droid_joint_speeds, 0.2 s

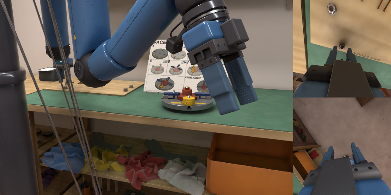R joints 72 -4 136 0 -104 0, 195 -574 226, 14 -43 -89, -95 -31 0, 57. L joints 76 8 94 0 -102 -27, 176 607 56, 0 0 -100, 75 -66 0, 33. Torso joints 801. Base. Camera -117 -852 337, 46 85 -26, 88 -48 -1

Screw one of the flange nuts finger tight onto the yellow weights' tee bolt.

[0.00, 0.00, 0.00, 0.00, 0.00, 0.00, 0.39, -0.01, 0.00, -0.11, 0.00, 0.11, 0.01, 0.65, 0.000, 0.000, 0.000, 0.00]
